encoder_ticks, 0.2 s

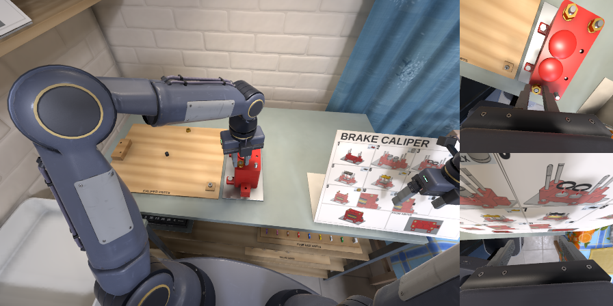R joints -32 18 -69 97 1 65 -42, 383 -420 967, 0 1 -100, 12 -99 -1, 92. L joints -21 27 10 97 -23 68 65, 421 59 967, 0 0 -100, 41 -91 0, 25. Torso joints 452. Base. Head 12 50. Camera 48 15 1461, 62 13 -77, 20 -98 0
1684,2255,1258,3151,2060,2786,1567,92,1805,2355,2160,3155,1785,2827,2793,25,452,0,0,2048,2180,2620

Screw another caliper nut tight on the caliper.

1684,2255,1258,3151,2060,2786,1567,92,1750,2350,2087,3156,1818,2817,3112,25,452,0,0,2048,2181,2620
